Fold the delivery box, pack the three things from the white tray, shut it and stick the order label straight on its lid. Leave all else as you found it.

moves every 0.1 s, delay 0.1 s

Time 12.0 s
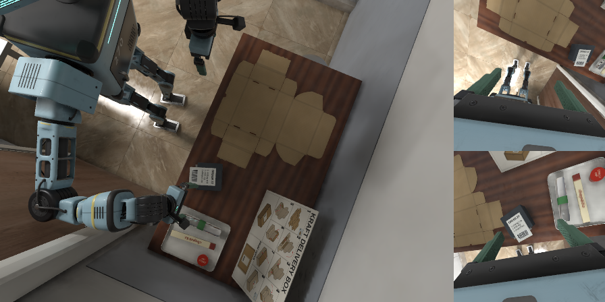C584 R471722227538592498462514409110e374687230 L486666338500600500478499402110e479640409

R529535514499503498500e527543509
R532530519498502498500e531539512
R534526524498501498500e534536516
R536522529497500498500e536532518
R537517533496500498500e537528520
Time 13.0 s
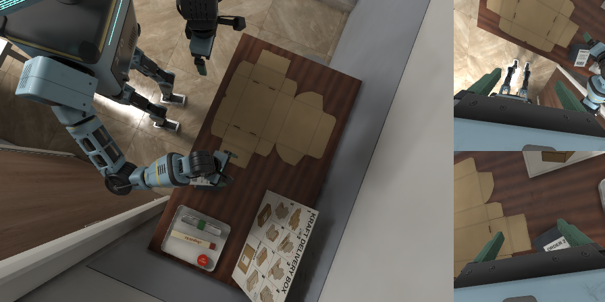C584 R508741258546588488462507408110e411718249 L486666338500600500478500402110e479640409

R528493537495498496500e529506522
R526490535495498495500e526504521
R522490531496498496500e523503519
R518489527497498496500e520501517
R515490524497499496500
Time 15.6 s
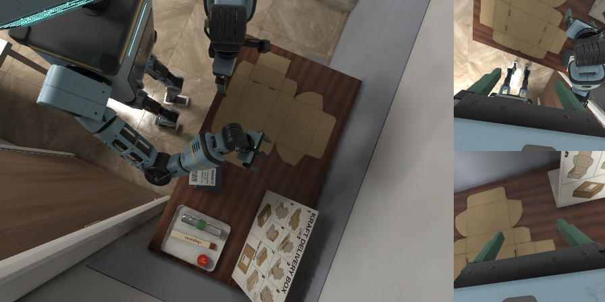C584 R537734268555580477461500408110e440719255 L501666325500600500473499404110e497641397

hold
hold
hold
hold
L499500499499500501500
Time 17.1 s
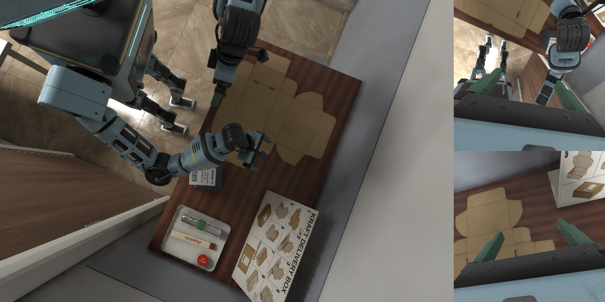C584 R537733268556580477461500408110e440719255 L491668312469590469492466406110e502651399

L486488478486489524500e507521506
L488483478486488527500e507524507
L491478480485487530500e508526508
L497473482486486533500e507527509
L504469485487486535500e506528509
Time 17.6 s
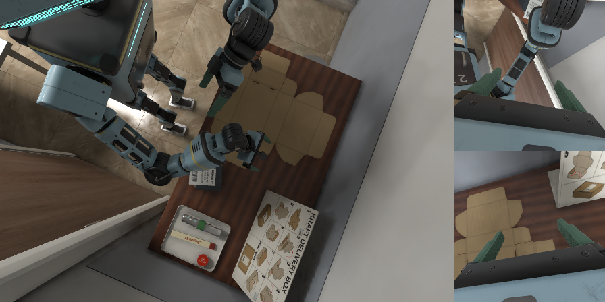C584 R537733268556580477461500408110e440720255 L485659301442555440535449421110e506664403

L511465487488485538500e504529509
L520465491489485540500e503532510
L530464496489485543500e502532511
L542468501490485545500e501534512
L552472506491486547500e500534512
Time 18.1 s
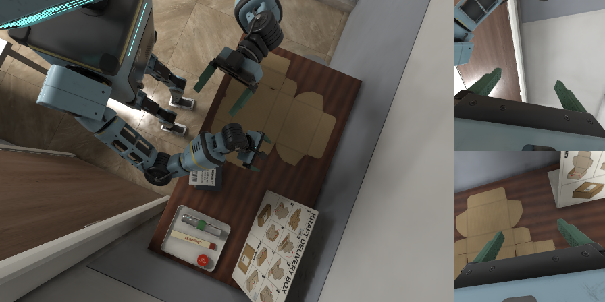C584 R537733268556580477461500408110e440719255 L495640296444494417582482446110e507680408

L560480511491486548500e498534513
L567490516491487549500e496535514
L573499522491488550500
L577514526492488551500
L578525531492489551500
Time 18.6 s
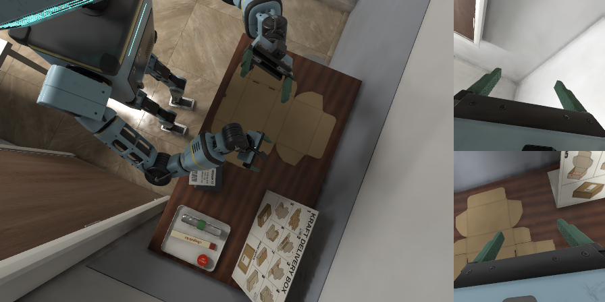C584 R537733268556580477461500408110e440719255 L531634304494450413576554464110e505697416

L576538534491489550500
L572549536491489549500
L566558538490489548500
L559559539490488546500
L552559537490486543500
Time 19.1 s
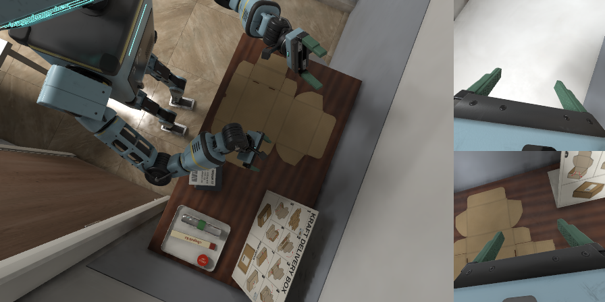C584 R537733268556580477461500408110e440719255 L570658323555461426511591460110e500713423

L546557537489485540500
L538559535489485537500
L531561536490485536500e490515495
L522563535491485535500e491513497
L514563533491486533500
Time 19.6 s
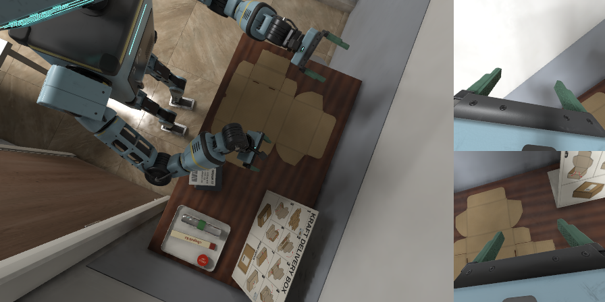C584 R537733268556580477461500408110e440720255 L591691343586503450462570439110e494722421

L506563530491486531500
L500561528492487530500
L495557526493488528500
L491553524494488526500
L487549520494489524500
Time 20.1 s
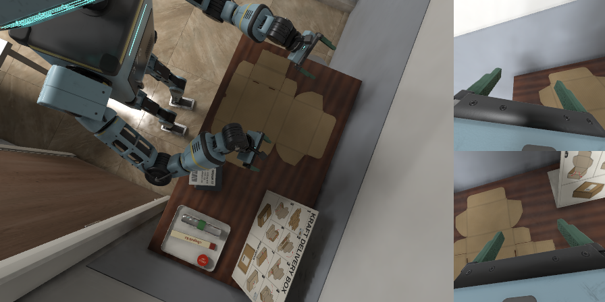C584 R537733268556580477461500408110e441720255 L592724359583545467450533420110e488728419

L486543517495490521500
L485539516496491519500
L485533513497493517500
L485528511497494515500
L487523508498495512500
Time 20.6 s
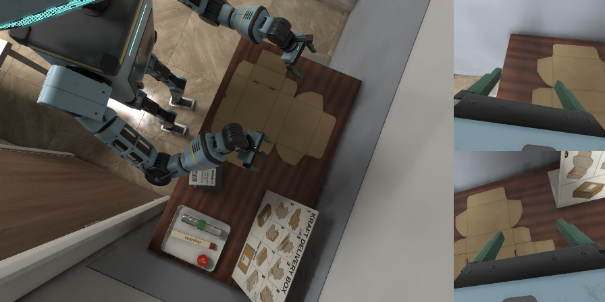C584 R537733268556580477461500408110e441720255 L584745367566571474456508411110e485732419

L489517507499495509500
L491513505499497507500
L495508503499498505500
L498504501
hold
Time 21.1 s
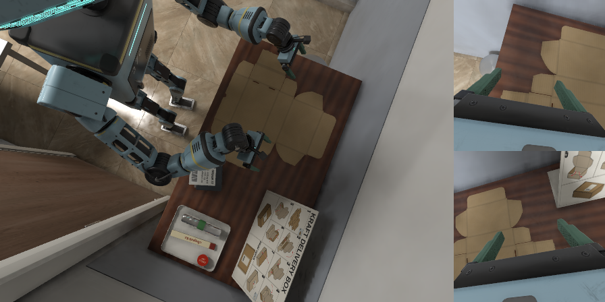C584 R537733268556580477461500408110e441720255 L579753370557579476461500408110e484733419

L500500500
hold
hold
R501510500503500507460 L501506500502500504460
R501521500506500515460 L502513499503500507460
R502530500506500516460 L502517498503500507460
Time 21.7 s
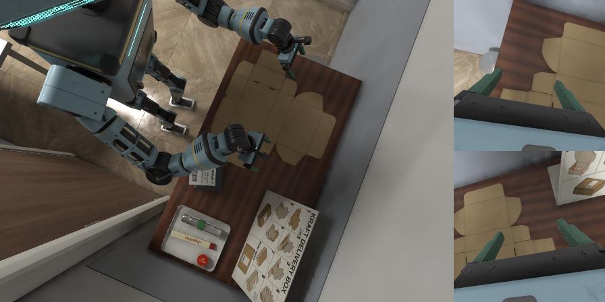C584 R537738268547586481461500408096e443718257 L579756370553582478461500408093e485731417

R502536500505500512460 L502519499503500506460
R500542501503500508460 L501520499502500504460
R500546500502500504460 L501520499501500501460
R500551500501500502460 L500521499500500500460
R500549500500500500462 L500519500500500500465
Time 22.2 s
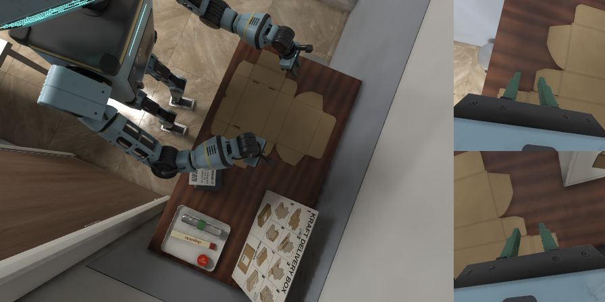C584 R538761268534593486461500408024e444723263 L580767369548586480461500408021e486730415

R500534501 L501512500
R500517500 L500506500
R500505500 L500502500
R499502500
hold
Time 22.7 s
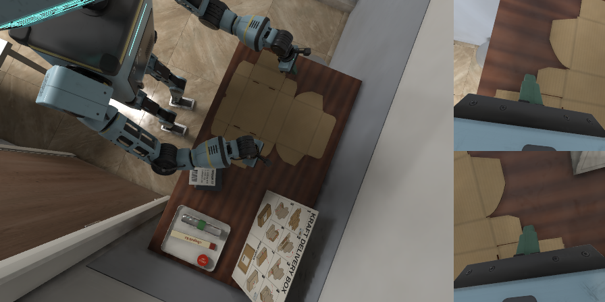C584 R538771268535593486461500408000e443726265 L580770369548586480461500408000e486730415

L500500500
hold
R501500500e500503506
Re500509513
Re499512518
Re499513519
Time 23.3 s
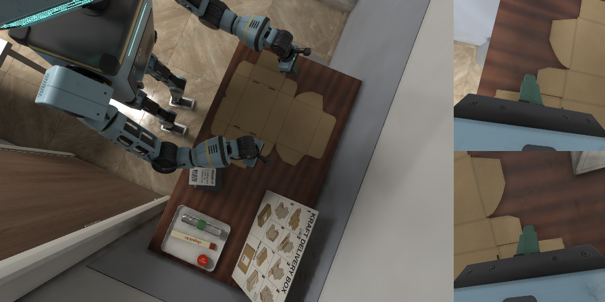C584 R538771268535593486461500408000e443729269 L580770369548586480461500408000e486730415

R500499500e500511520
Re500511521
Re501509521
R499501500
hold
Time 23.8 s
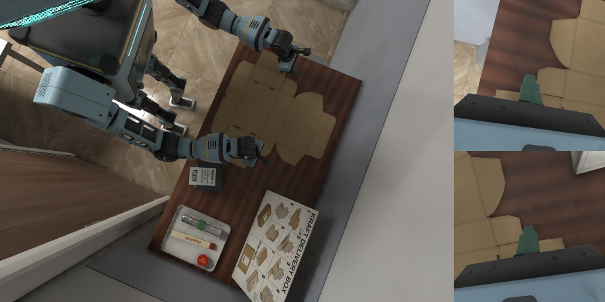C584 R538771268534593486461500408000e443734279 L580770369548586480461500408000e486730415

R500500499
hold
hold
R504508500 L502508497
R508515500 L503516495
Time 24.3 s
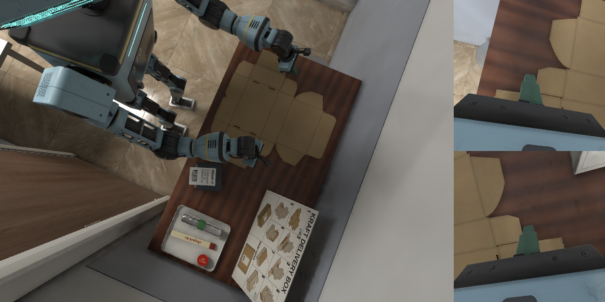C584 R539772268535593485461500408000e443733279 L581771369548586480461500408000e486730414

R507517501 L502518495
R504513501 L501514497
R501511501 L500511499
R500509500 L500509500
R500507500 L500506500
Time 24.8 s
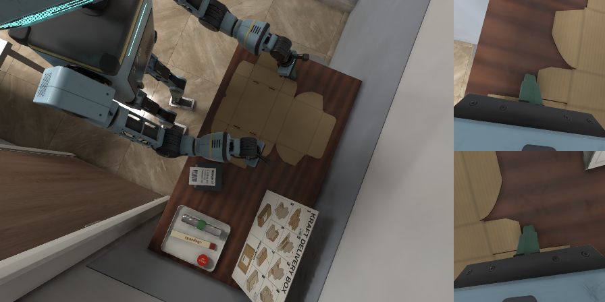C584 R541778268535593485461500408000e445733281 L581778367548586480461500408000e486729412

hold
R500508500 L500505500
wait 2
R500505503 L499503498
R501503506 L498502495
R502502508 L497502493
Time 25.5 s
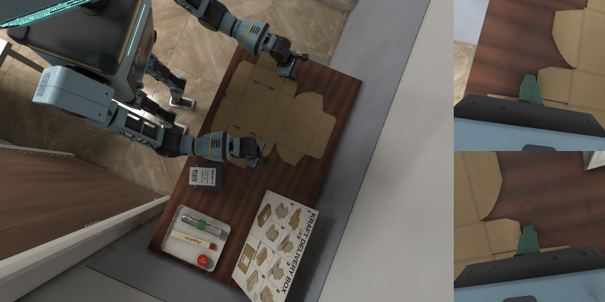C584 R541778268535592485461499408000e445733281 L581778367548585481462501408000e486730412

R503502510 L496501491
R502501507
R502500504 L499499496
R502496504 L500496497
R502492504 L499491497
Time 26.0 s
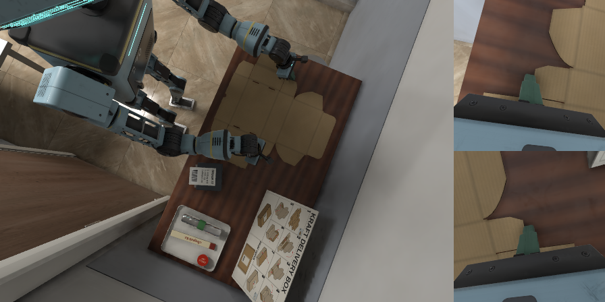C584 R541778270534593485461499408000e446733282 L580778365548586481462501408000e485730411

R502486505 L498486495
R502483507 L497484493
R504481510 L496481490
R505481514 L495481486
R507483518 L493484483
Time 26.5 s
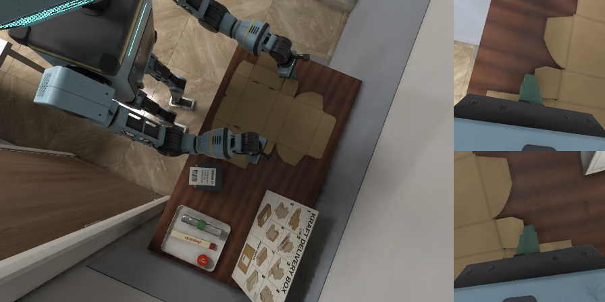C584 R542770272534593484461499408000e447731282 L579770363548586481462501408000e486729410

R508487521501499500500 L491488479
R510493525 L489494475
R512500530 L488500471
R513503530502500500500 L488503470498501501500
R513500530504500498500 L488501469496500501500
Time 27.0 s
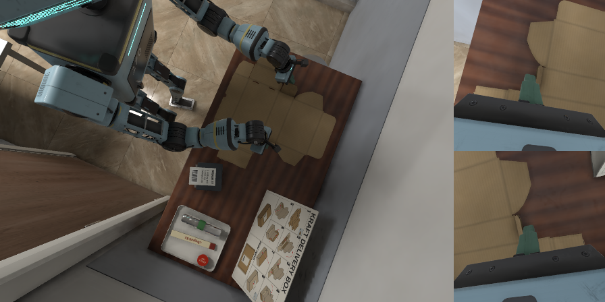C584 R547765284534593485461500408000e453728289 L575765352548586481462501408000e484729404

R512506529507500497500 L487508471493500503500
R510514526510500496500 L489514474490500505500
R508520520510500495500 L492520480489500505500
R505523514509500496500 L494523486491500504500
R503522509507500497500 L496523492493500503500
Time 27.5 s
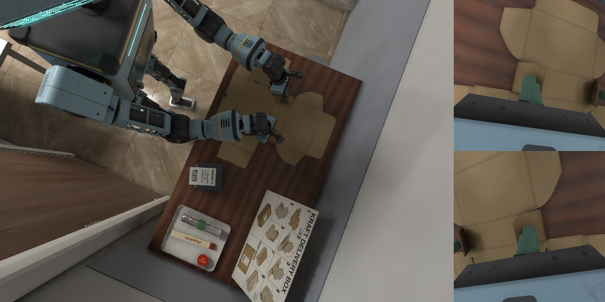C584 R553771297540592499462515409000e453729295 L569771338542585468462484409000e482729399

R502518507505500498500 L497518496495501502500
R499512509503500499500 L497512504498501502500
R496507515 L495508513500501503500
R491507527 L490508525502501505500
R487507537 L487508536503501507500
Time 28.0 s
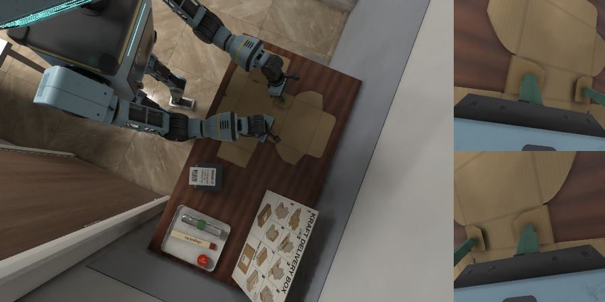C584 R552776302544590504462523410000e451731298 L567776340539584462462477411000e480732402

R486507542 L486508541504501507500
R486507542 L486508541504502507500
R488507535 L488508534503502507500
R490505527 L491507526503501506500
R493498515499500503500 L495499518505500503500
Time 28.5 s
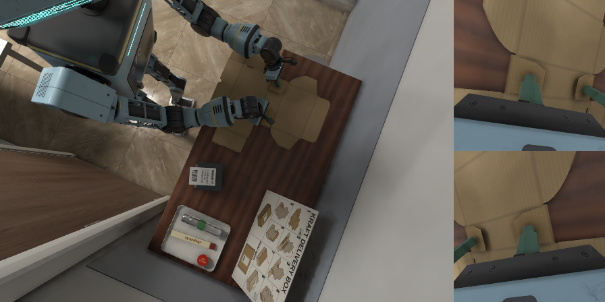C584 R546776321544590504462522410000e446736307 L561776358529589464462477411000e477738413

R495488504496500504500 L499489514507500501500
R496476490492500503500 L505477515509500498500
R493469481490499504500 L509469519510500496500
R489471473490499505500 L510470526510500496500
R487473470491500504500 L512473530509500496500
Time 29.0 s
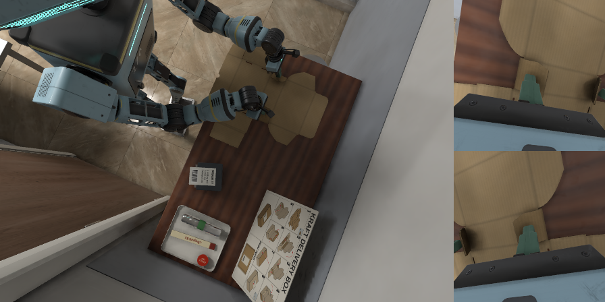C584 R542766318538592493462509408000e449734305 L562767368531592477461491408000e481736417

R482481471493500502500 L508482533507500497500
R476491478496500501500 L499490533503500498500
R460500489497500498500 L479498535500500496500
R446503501497501495500 L460504536498500494500
R438506508497501494500 L450507537497500494500
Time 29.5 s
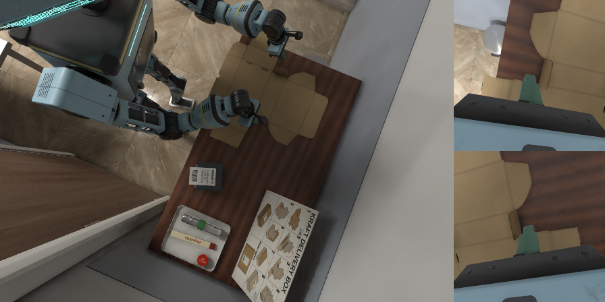C584 R527759307538591484462500408000e436744298 L559760386538591484461500408000e473742431

R437507510497500494500 L448507537497500494500
R439510508498500495500e442522491 L451510537498500495500e442520536
R441513506498500495500e441516488 L455513537498500495500
R447516503498500496500 L461516535498500496500
R455517501498500497500 L468517530498500497500
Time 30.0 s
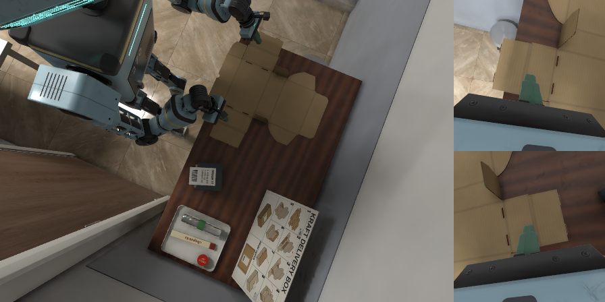C584 R494764312548585480462500408000e404755293 L533765406548585480461500408000e442751451

R472513500499501498500 L480513520499500498500
R487507500 L491508510
R496504500500500500500 L498504504
R499502500
hold
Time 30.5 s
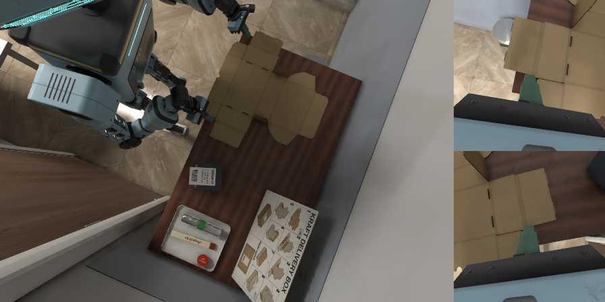C584 R484769312550584479461500408000e394755291 L526769414550584479461500408000e433751456

L499500500
R499502501 L499502499
R496510503 L494510498
R493518505 L490518496
R494519505 L491520497
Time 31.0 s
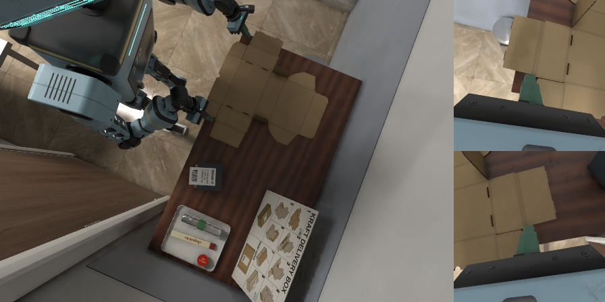C584 R483772313550584479461500408000e391755291 L524772414550584479461500408000e430751456

R497516503 L496516498
R499512501 L498512499
R500509500 L499509499
R500506500 L500506500
L500504500
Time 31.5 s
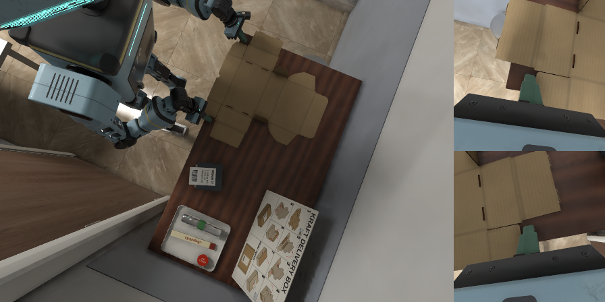C584 R482778314550584479461500408000e388755292 L523778413551584479461500408000e427751455

hold
hold
R500502504 L500503499
R500502508 L500502497
R501502511 L499502495
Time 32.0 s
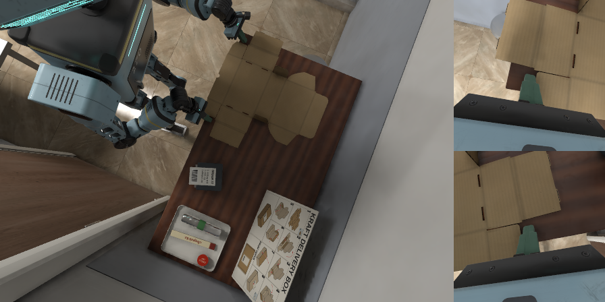C584 R482778314551583478461499408000e389755292 L523778413551584479461501408000e427751455

R502502511 L499501493
R502501507e505500501 L499501494
R502500503 L500500496
R502497503 L500496496499501500500
R502492503 L499492496
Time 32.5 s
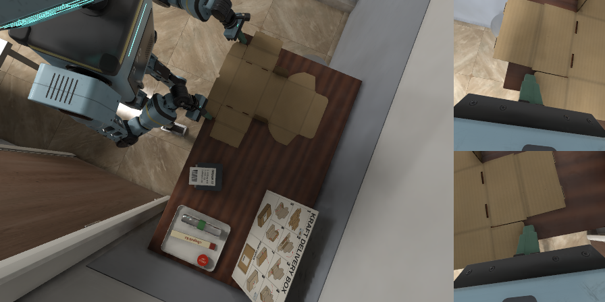C584 R482778316550584478461499408000e390756293 L522778411551584480462501408000e427752454

R502487505 L498487495
R502483506 L497484494
R504481509 L496482491
R505481512 L495482488
R507482516 L494483484
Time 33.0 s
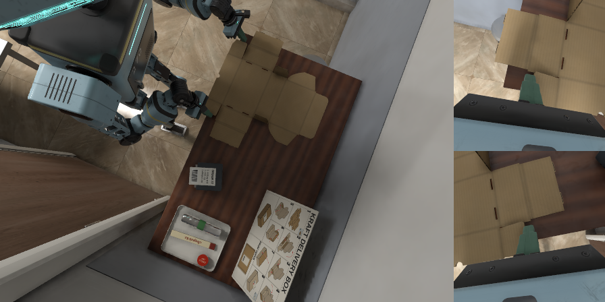C584 R483769319550584478461499408000e395756297 L521769409551584480462501408000e430752453

R508486520 L492487481
R510491524 L490492476
R512497527 L489498472
R514500528502500500500 L489502470498501502500
R513500529503500499500e513498517 L488501471497500501500
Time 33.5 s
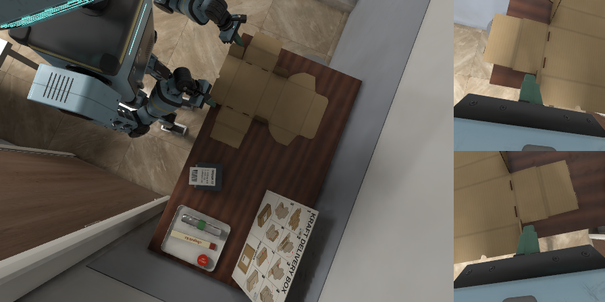C584 R488764331550584479461500408000e404756307 L516765397550584478461500408000e432754446

R511505528506500497500e506498512 L488505472494500502500
R510511526509500496500e501499504 L488511473491500504500
R508518522510500496500e495501498 L490518478490500505500
R507522517510500496500 L493523483491500504500
R505523511508499496500 L495523489492501503500
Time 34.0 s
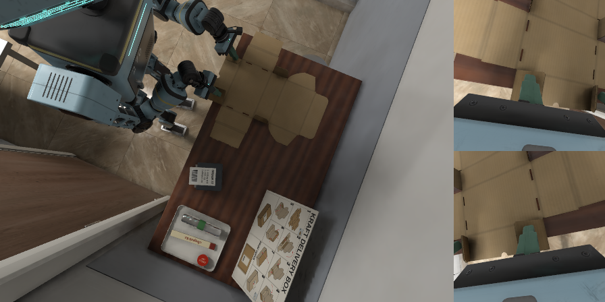C584 R493772344555583491461516409000e404756309 L511772384545583467462484409000e426755440

R503520507506499497500 L497521494494501503500
R501514503504500499500 L499514498497500502500
R500506501 L500507499
L499506499
R499502499499500502500 L499502500501500501500
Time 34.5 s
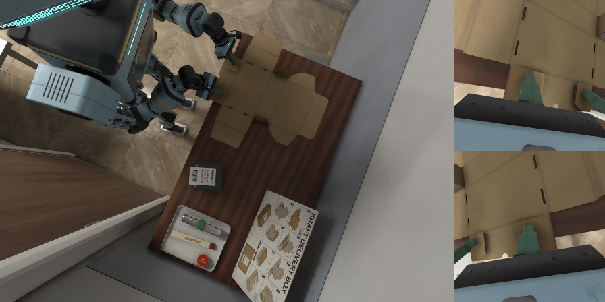C584 R494776345558581496462523410000e400756308 L510776383544581462462478410000e423755440

R497489495495500503500 L501489505505500499500
R495475489491500504500 L504475511509500497500
R493468481490500504500 L509468519510500496500
R489472474490500505500 L512472526510500496500e519498507
R487475469491500504500e509499486 L513475530509500496500
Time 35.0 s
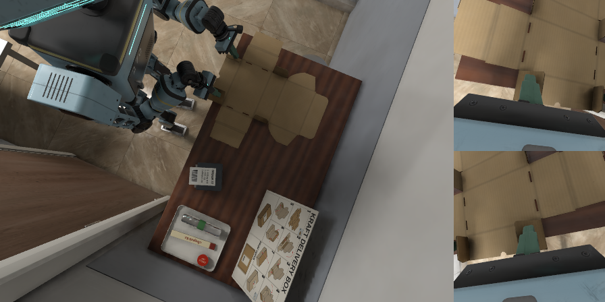C584 R491765338553584485461508408000e405755308 L514765390548584473461493408000e430755442

R488478469493500503500e507499484 L512478529507500497500
R492487480496500502500 L508486518504500499500
R497495493498500501500 L503495507
hold
hold
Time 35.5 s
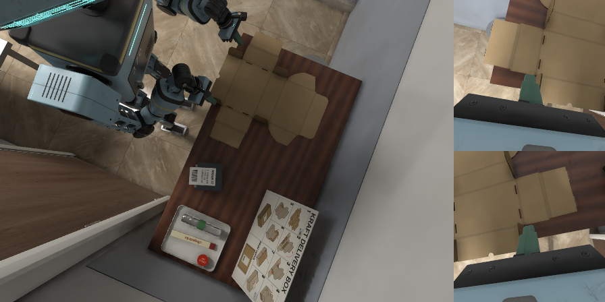C584 R487759329550584479461500408000e407755304 L517759398550584479461500408000e435754446

hold
R500499499500498501540 L502500498501501499540
R499494498498490502540 L511498492505507498540
R498489496497481503540 L520495486510514497540
R498489497496476504500 L524495482513518498540
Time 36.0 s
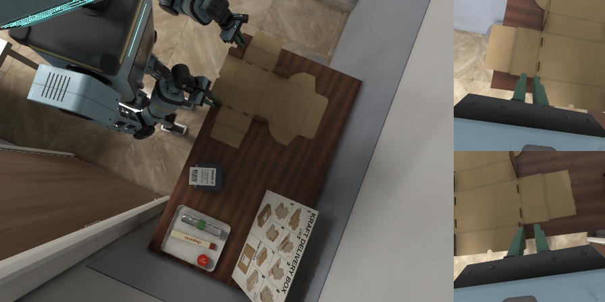C584 R487756329551585484475497403035e408755300 L521758395550584480451508413028e442753446

R498492500494474503500 L522497481513519499540
R498496507492472502500 L520499481512521500540
R498499514491470501500 L518500480511523501540
R499500521490468499500 L516503480512524503529
R499501528489468498500 L515505479513525504500
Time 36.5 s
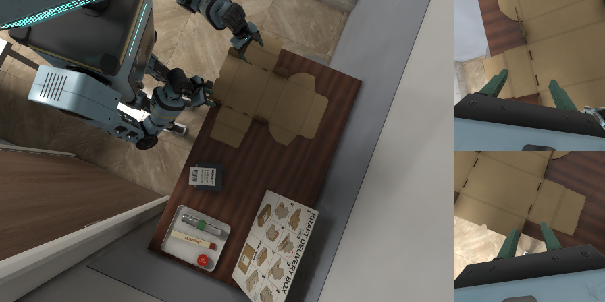C584 R486754334553585499529481406046e413752290 L532757384541589481421525444099e463746444

R498501532488468497500e518492489 L514508478514527505500
R497502535489469496500e519492493 L512510479515529507500
R494506536488472494500e514494497 L508512481515529507500
R491511538488475492500 L504514483514529507500
R489521540487477488500 L499520486512529510500
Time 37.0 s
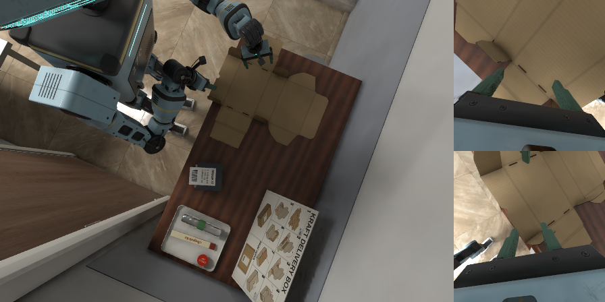C584 R483757353558581509569458441046e422749287 L537763373522597490403522499100e480736436

R487531539486480485500 L496526490509528513500
R487536532487484483500 L497528493505524514500
R492535523489488483500 L498527494503519512500
R508532507492493486500 L498524497501511507500
R525526493495498489500e506496491 L499519499
